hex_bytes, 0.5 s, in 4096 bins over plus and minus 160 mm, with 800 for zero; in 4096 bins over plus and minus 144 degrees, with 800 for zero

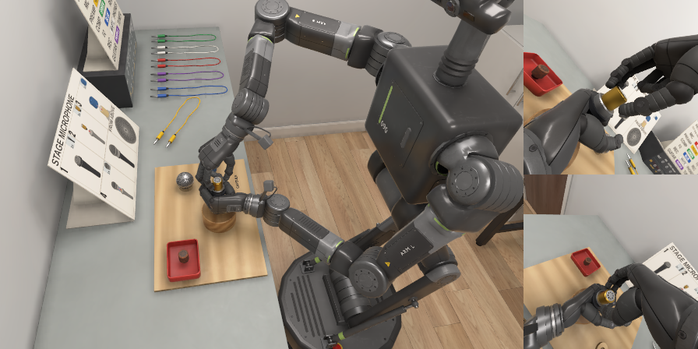R -78 767 662, 0 100 0, -84 0 -54, 33, tips 14 23 124, 24 71 126, 6 71 126, -10 42 57, -22 41 52. L -123 822 708, -65 -7 75, 76 0 65, 9, tips 15 -16 124, 17 -41 87, 5 -38 71, -10 -34 65, -20 -32 63. Base. Camera 951, 4 74 67, 100 -5 0

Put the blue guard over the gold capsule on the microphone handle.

4CB6B76266EC7BB7FE8FE80B8118008097F38007FE7F38008027E886D8137E384A8017FF7FC800800800E47800800800800800800800800800800800800800800800800800800
